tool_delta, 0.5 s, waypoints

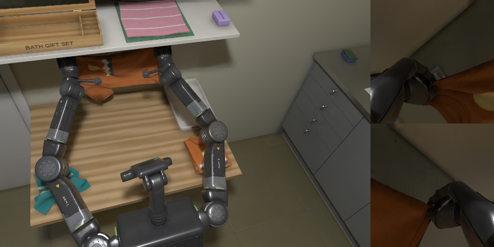R -64 855 1149, -26 52 81, -16 -85 50, 0, tips 16 47 121, 22 60 126, 5 58 125, -13 53 122, -28 55 109. L -416 857 1036, -26 53 81, 16 85 -50, 0, tips 16 -45 122, 20 -60 125, 4 -59 125, -13 -53 122, -27 -56 109. Base. Camera 1244, 7 77 63, 100 -9 0

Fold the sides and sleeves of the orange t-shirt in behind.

R501472504504501499500t503520489i498483493m500493497l500500500 L500528504496500500500t503478489i499517493m500508497l500500500
